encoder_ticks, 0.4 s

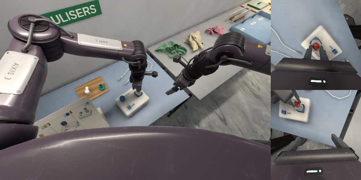R joints 99 70 -104 126 -68 -2 93, 414 -215 1040, 16 22 -96, 80 -60 0, 110. L joints 95 7 -114 89 -63 6 72, 447 -30 955, -1 -6 -100, -98 17 0, 25. Torso joints 832. Base. Camera 122 -4 1524, 48 -1 -88, -2 -100 0
3174,2844,865,3487,1275,2028,3104,110,3127,2125,752,3055,1327,2120,2869,25,832,0,0,2048

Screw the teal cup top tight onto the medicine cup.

3175,2844,866,3488,1275,2027,3106,110,3149,2147,767,3079,1309,2132,2869,25,832,0,0,2048
